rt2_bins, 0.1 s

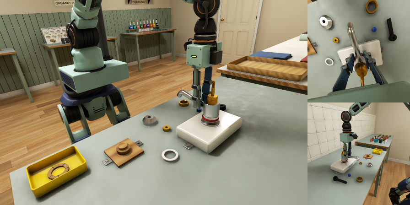R 547 155 107, 1 -1 -100, 0 100 -1, 34. Base. Camera 862 -307 374, -70 57 -44, 65 75 -6

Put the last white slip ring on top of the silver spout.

0 128 128 138 128 128 128 192 128 128 128
